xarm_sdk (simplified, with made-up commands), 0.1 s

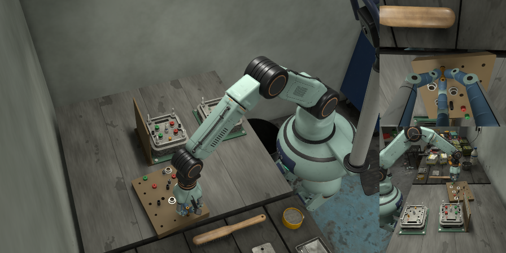R 530 164 65, -1 0 -100, 88 -47 -1, 7, tips 0 -11 146, 10 6 146, -10 6 146. Base. Camera 791 885 1287, -24 -64 -73, -94 34 1
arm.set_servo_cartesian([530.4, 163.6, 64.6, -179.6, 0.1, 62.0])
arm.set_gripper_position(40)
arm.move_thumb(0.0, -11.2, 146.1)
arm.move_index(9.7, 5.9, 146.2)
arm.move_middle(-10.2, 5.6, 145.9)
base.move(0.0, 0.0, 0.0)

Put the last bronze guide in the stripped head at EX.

arm.set_servo_cartesian([518.7, 150.0, 92.2, -179.6, 0.2, 62.2])
arm.set_gripper_position(0)
arm.move_thumb(0.0, -3.0, 141.9)
arm.move_index(0.5, 0.0, 140.4)
arm.move_middle(-0.7, 0.0, 140.2)
base.move(-0.1, 0.1, 0.0)
